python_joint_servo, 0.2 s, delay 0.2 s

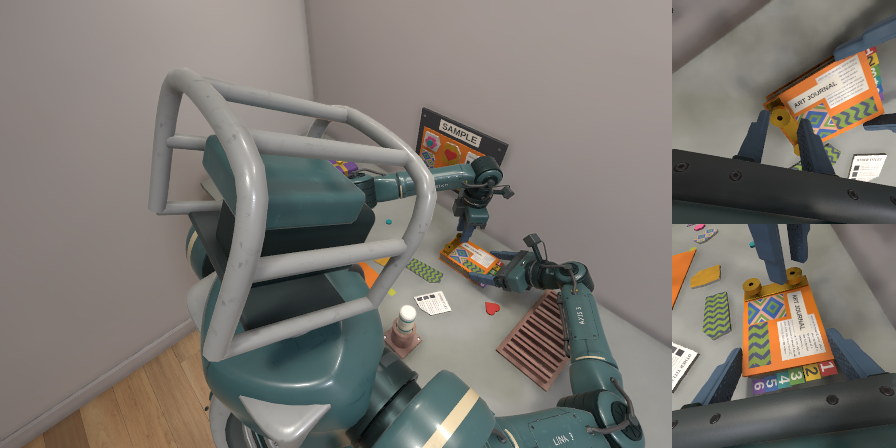R joints 62 30 -68 63 -62 64 -76, 564 -62 34, -1 82 -57, 100 1 -1, 92. L joints 76 0 -64 46 -117 99 -3, 587 33 70, -2 0 -100, -69 -72 2, 32. Torso joints 337. Base. Camera -54 -208 774, 42 53 -73, 75 -66 -4
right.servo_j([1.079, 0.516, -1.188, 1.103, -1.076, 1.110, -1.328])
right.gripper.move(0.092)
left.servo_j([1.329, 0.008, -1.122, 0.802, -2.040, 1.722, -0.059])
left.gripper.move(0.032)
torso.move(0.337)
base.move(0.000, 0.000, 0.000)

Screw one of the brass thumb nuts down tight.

right.servo_j([1.078, 0.516, -1.188, 1.103, -1.075, 1.111, -1.329])
right.gripper.move(0.086)
left.servo_j([1.319, 0.009, -1.128, 0.785, -2.045, 1.701, -0.074])
